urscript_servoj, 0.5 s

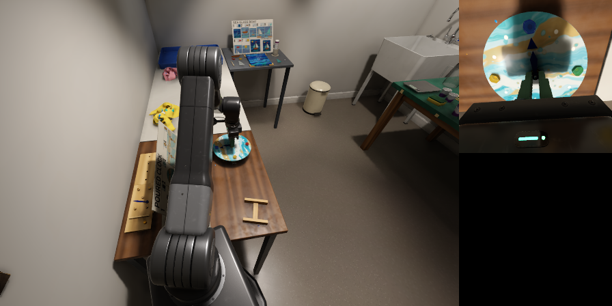R joints 28 61 68 0 51 78, 559 -344 76, 0 -1 -100, 96 -27 0, 11. Torso joints 533. Base. Camera -95 -35 775, 62 -28 -73, -41 -91 0
servoj([0.4934, 1.0655, 1.1859, -0.0066, 0.8858, 1.3584])
rq_move(229)
set_torso([0.533])
set_base([0.000, 0.000, 0.0000])

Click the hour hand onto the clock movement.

servoj([0.4936, 1.0594, 1.1866, -0.0064, 0.8932, 1.3581])
rq_move(254)
set_base([0.000, 0.000, -0.0001])
